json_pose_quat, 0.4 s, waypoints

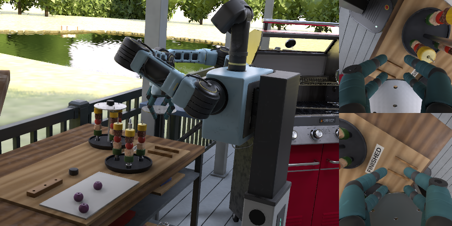R 481 -202 219, 0 0 -100, -83 -56 0, 27, tips 19 -22 131, 19 22 131, -19 23 131, -19 -22 131. L 374 -46 219, 0 0 -100, 82 57 0, 27, tips 18 22 131, 19 -22 131, -19 -22 131, -19 23 131. Base. Camera -467 1403 639, 47 -85 -24, -87 -50 6
{"right": {"position": [0.481, -0.202, 0.219], "rotation": [0.000, -0.884, 0.468, -0.002], "gripper": 0.027, "thumb": [0.019, -0.022, 0.131], "index": [0.019, 0.022, 0.131], "middle": [-0.019, 0.023, 0.131], "ring": [-0.019, -0.022, 0.131]}, "left": {"position": [0.374, -0.046, 0.219], "rotation": [0.002, -0.466, -0.885, -0.001], "gripper": 0.027, "thumb": [0.018, 0.022, 0.131], "index": [0.019, -0.022, 0.131], "middle": [-0.019, -0.022, 0.131], "ring": [-0.019, 0.023, 0.131]}, "base": [0.000, 0.000, 0.000]}

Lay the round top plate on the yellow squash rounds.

{"right": {"position": [0.490, -0.116, 0.233], "rotation": [-0.002, -0.886, 0.464, 0.000], "middle": [-0.019, 0.021, 0.130], "ring": [-0.019, -0.021, 0.130]}, "left": {"position": [0.387, 0.033, 0.233], "rotation": [0.002, -0.465, -0.885, -0.001], "gripper": 0.028, "middle": [-0.019, -0.021, 0.131], "ring": [-0.019, 0.021, 0.131]}}
